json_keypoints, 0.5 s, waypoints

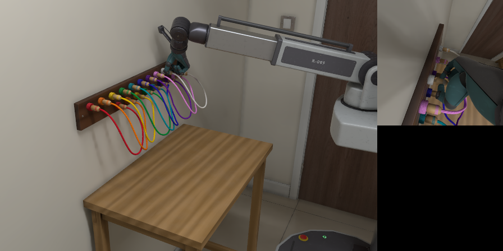R 787 162 310, 48 21 -85, -20 -92 -34, 0, tips 12 37 105, 20 59 102, 7 33 70, -8 29 63, -17 31 56. Base. Camera 92 1529 784, 37 -83 -42, -91 -41 1
{"arm": {"points": [729.6, 137.5, 412.1, 789.4, 171.4, 313.3, 785.4, 153.0, 306.6], "thumb": [12.2, 36.6, 104.9], "index": [19.6, 58.9, 102.2], "middle": [7.0, 32.5, 69.6], "ring": [-7.6, 28.8, 63.3], "little": [-17.2, 30.8, 56.0]}, "base": [0.0, 0.0, 0.000]}

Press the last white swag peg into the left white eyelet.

{"arm": {"points": [733.1, 137.8, 412.0, 792.8, 171.8, 313.1, 788.8, 153.4, 306.4], "thumb": [12.6, 31.3, 105.1], "index": [19.0, 62.2, 102.7], "middle": [7.0, 32.8, 69.2], "ring": [-7.6, 28.8, 64.3], "little": [-15.9, 30.8, 55.8]}, "base": [0.1, 0.0, 0.000]}
